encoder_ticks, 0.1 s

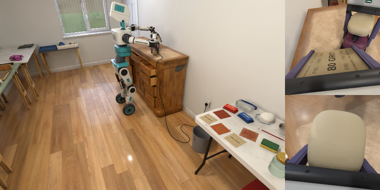R joints 77 42 -72 103 -97 81 -1, 502 -112 977, 17 30 -94, 87 -50 0, 98. L joints 98 22 -104 58 -32 59 -68, 609 -14 1062, 4 -77 -64, -100 -5 0, 111. Torso joints 388. Base. Camera -663 -2269 1669, 34 79 -52, 91 -42 -4
2924,2522,1231,3221,945,2969,2037,98,3167,2298,865,2711,1682,2714,1279,111,388,0,0,2048

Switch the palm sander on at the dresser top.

2924,2525,1232,3224,946,2969,2036,88,3171,2291,853,2751,1680,2672,1300,100,388,0,0,2048
